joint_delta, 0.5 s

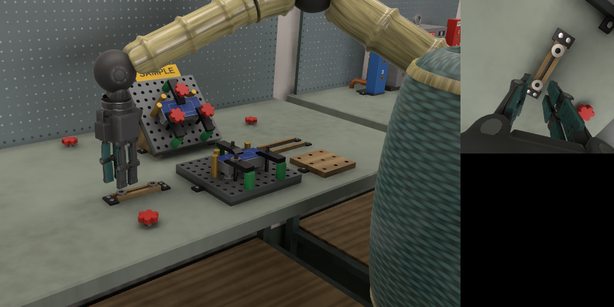R joints 122 -14 62 79 -48 -66 -26, 635 370 58, -1 1 -100, -98 -20 0, 33. Torso joints 488. Base. Camera -259 804 489, 71 -60 -36, -63 -77 3

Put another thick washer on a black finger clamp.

R499499498501498505501500 B500500500
